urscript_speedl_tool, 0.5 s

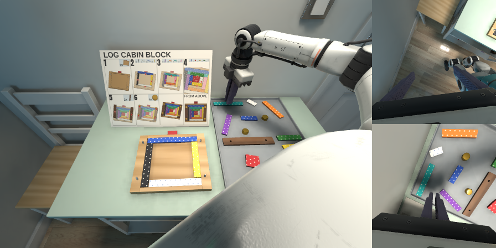R 184 446 544, -2 100 6, 30 6 -95, 9. L -439 218 -149, 0 100 0, 82 0 57, 128. Base. Head -34 48. Camera 525, 0 74 67, 100 0 0

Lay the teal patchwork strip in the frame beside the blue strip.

speedl(in_tool([0.066, -0.080, 0.065, 0.03, 0.05, 0.54]), a=5) # right
rq_move(255) # right
speedl(in_tool([0.000, 0.000, 0.000, 0.00, 0.00, 0.00]), a=5) # left
rq_move(0) # left
set_base([0.000, 0.000, 0.000])
set_head([0.00, 0.00])
